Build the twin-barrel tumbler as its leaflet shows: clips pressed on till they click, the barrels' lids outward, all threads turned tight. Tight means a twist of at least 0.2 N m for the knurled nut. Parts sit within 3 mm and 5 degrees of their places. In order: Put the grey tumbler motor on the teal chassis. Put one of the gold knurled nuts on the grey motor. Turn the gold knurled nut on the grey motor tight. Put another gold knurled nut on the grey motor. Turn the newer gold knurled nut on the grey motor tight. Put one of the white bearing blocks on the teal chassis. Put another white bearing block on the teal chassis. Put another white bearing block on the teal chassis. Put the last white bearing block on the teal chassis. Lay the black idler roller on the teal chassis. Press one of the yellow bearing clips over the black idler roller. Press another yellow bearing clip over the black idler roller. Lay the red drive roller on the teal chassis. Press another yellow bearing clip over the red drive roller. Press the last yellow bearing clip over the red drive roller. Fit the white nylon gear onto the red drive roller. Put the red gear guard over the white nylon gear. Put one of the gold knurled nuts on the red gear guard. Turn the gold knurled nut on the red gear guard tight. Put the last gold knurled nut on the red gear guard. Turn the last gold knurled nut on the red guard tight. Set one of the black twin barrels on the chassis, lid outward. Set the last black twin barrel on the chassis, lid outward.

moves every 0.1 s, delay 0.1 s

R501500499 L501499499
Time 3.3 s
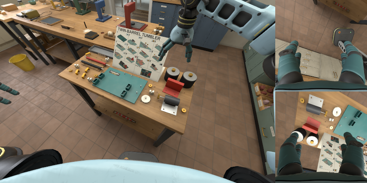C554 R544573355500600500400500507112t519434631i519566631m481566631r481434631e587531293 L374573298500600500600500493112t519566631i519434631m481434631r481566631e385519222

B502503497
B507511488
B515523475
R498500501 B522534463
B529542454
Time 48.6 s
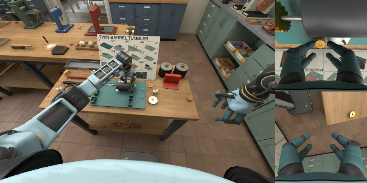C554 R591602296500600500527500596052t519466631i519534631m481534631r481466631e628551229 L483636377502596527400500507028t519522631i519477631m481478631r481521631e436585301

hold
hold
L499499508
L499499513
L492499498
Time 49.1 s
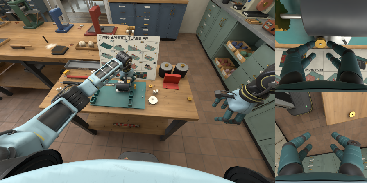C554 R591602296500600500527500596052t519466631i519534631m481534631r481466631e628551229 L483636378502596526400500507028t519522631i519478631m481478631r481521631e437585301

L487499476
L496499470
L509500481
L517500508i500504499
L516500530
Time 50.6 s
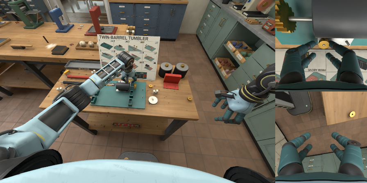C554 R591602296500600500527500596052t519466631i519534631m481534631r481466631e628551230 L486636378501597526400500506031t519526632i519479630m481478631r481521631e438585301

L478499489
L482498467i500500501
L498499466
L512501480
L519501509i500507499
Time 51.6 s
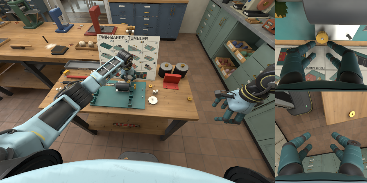C554 R591602296500600500527500596052t519466631i519534631m481534631r481466631e628551229 L483636380501597526400500507028t519522631i519478631m481478631r481521631e440582302

L498499466
L513500480
L520500509i500507499
L517501531i500502500
L499500531
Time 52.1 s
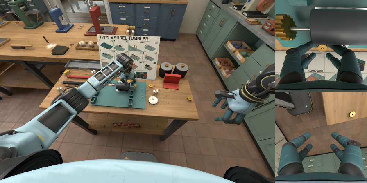C554 R591602296500600500527500596052t519466631i519534631m481534631r481466631e629551230 L485636375502596526400500506029t519523631i519478631m481478631r481521631e436587300

L485499517
L478499489
L482498468
L498499466
L513500479
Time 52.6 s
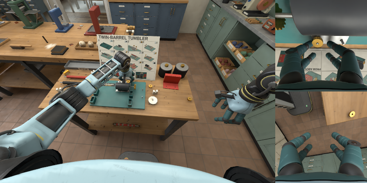C554 R591602296500600500527500596052t519466631i519534631m481534631r481466631e628551229 L481636375502596527400500506034t519522631i519472632m481478631r481521631e434586300

L519500508i500507498
L516501530i500502499
L499500532
L485499517
L479498489
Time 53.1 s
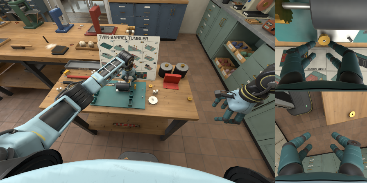C554 R591602296500600500527500596052t519466631i519534631m481534631r481466631e628551229 L485636380501597526400500507029t519523631i519478631m481478631r481521631e441583302

L482498468
L498499466
L512500480
L519500509i500507499
L517500531i500502500
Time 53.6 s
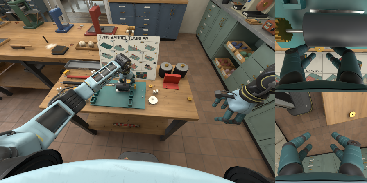C554 R591602296500600500527500596052t519466631i519534631m481534631r481466631e629551229 L484636373502596527400500506029t519522631i519477631m481478631r481521631e433588299

L500500531
L485499516
L478499488
L481498467
L498499466
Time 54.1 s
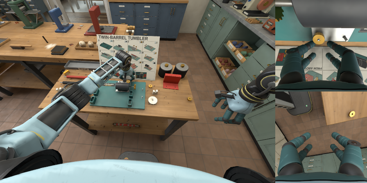C554 R591602296500600500527500596052t519466631i519534631m481534631r481466631e628551229 L481636378502596527400500507030t519522631i519476631m481478631r481521631e437583301

L513501480i500506499
L520500509i500507498
L517500531i500502499
L499500531
L485499517
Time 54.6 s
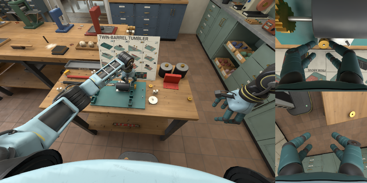C554 R591602296500600500527500596052t519466631i519534631m481534631r481466631e628551230 L486636378501597526400500506031t519525632i519478630m481478631r481521631e438585301

L478499489
L482498467
L498499466
L513501480
L520500509i500507499
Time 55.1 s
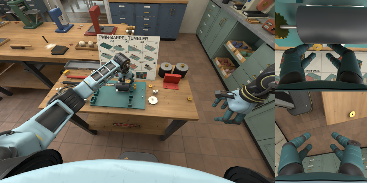C554 R591602296500600500527500596052t519466631i519534631m481534631r481466631e628551229 L481636373502596527400500506031t519522631i519475631m481478631r481521631e432587299

L516500530i500502500
L499500531
L485499517
L478499489e476513492
L482498467
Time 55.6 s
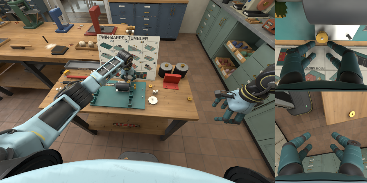C554 R591602296500600500527500596052t519466631i519534631m481534631r481466631e628551229 L483636381501597526400500507028t519522631i519478631m481478631r481521631e440582302

L498499466
L513500479i500506499
L520500508i500507499
L516501530i500503499
L499500531i500501500
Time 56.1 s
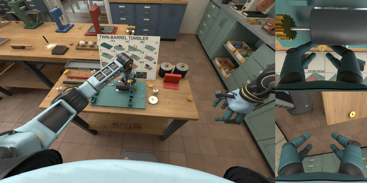C554 R591602296500600500527500596052t519466631i519534631m481534631r481466631e629551230 L485636375502596527400500506029t519523631i519478631m481478631r481521631e435587300

L485498518
L479499489i500499500
L481498468
L494499469
L504500482i500506499
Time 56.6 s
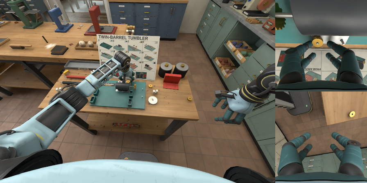C554 R591602296500600500527500596052t519466631i519534631m481534631r481466631e628551229 L481636375502596527400500506034t519522631i519472632m481478631r481521631e434585300

L509500502i500508499
L508500512i500504499
L503500512i500501500
hold
hold
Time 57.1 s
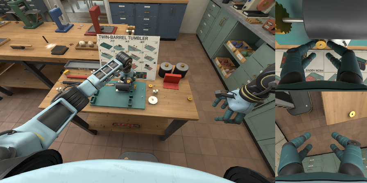C554 R591602296500600500527500596052t519466631i519534631m481534631r481466631e628551229 L483636376501597526400500507027t519522631i519479631m481478631r481521631e436586300

hold
L499499499
hold
L499500500500497500500i500499500r500501500
L498500499500493500500
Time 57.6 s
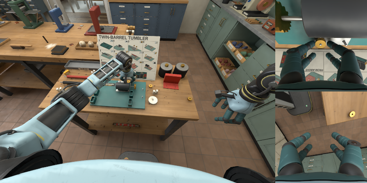C554 R591602296500600500527500596052t519466631i519534631m481534631r481466631e628551229 L483636377502596526400500506028t519522631i519478631m481478631r481521631e436585300

L497499498500486500500t500501500m500499500r500502500
L497499498500479500500
L496500498500476500500
L497500498500478500500t500501500
L497500498500485500500
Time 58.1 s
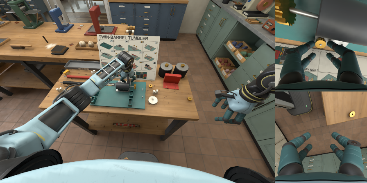C554 R591602296500600500527500596052t519466631i519534631m481534631r481466631e628551229 L482636376495596526402500482030t519523631i519477631m481477631r481523631e438585301

L498499498500492500500
hold
hold
hold
L500500499t500499500i500502500
Lt500494498i500509497m500508498r500492498
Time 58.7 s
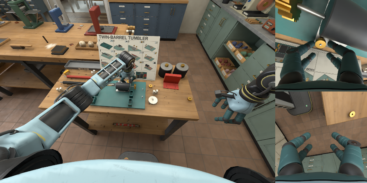C554 R591602296500600500527500596052t519466631i519534631m481534631r481466631e628551229 L482636376492596525404500472030t519523631i519477631m481477631r481523631e440585301

Lt500495500i500505500m500504500r500496500
L499500499t500490500i500502500m500510500r500490500
Lt500491497i500517494m500514495r500486495
Lt500481491i500533483m500529485r500472485
Lt500475485i500543472m500534476r500466476
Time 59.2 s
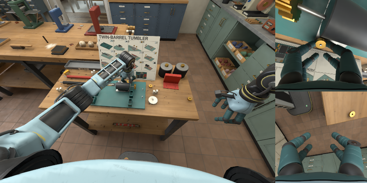C554 R591602296500600500527500596052t519466631i519534631m481534631r481466631e628551229 L482636376492596525404500472021t519517631i519480631m481490628r481511628e440585301

Lt500478488i500538476m500521485r500479485
L500499499501505500500t500476487i500540473m500523483r500477484
L500499499500510500500t500475486i500542471m500524482r500475482
L501499499500517500500
L501499499500520500500
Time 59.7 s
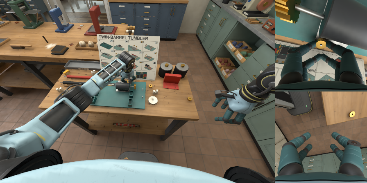C554 R591602296500600500527500596052t519466631i519534631m481534631r481466631e628551229 L482636376494596526402500478019t519517629i519482630m481495625r481505625e439585300

L501499499500523500500
L501499498500523500500
L501499498500521500500
L501499498500518500500
L500499499500512500500
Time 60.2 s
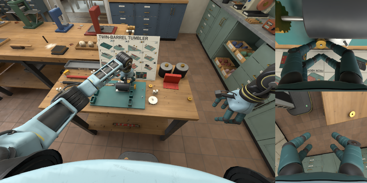C554 R591602296500600500527500596052t519466631i519534631m481534631r481466631e628551229 L484636376502596527400500509019t520517629i519482630m481495625r481505625e436585300

hold
hold
hold
L499499498500505500500
L500499498500510500500
L500499498500515500500
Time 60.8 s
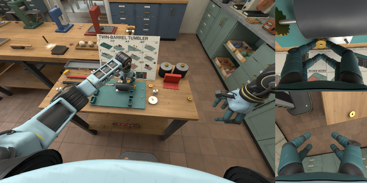C554 R591602296500600500527500596052t519466631i519534631m481534631r481466631e628551229 L484636376504596526401500517019t520517629i519482630m481495625r481505625e435585300

L500499498500518500500
L500499498500518500500
L500499498500516500500t498475487i501542471
L500499499500511500500i501542470
Li501541471
